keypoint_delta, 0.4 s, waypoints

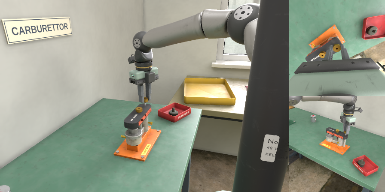R -9 321 807, 0 100 0, 76 0 65, 25. Camera 482, -1 36 93, 100 3 0

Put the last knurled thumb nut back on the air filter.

R501511500519499517481499485
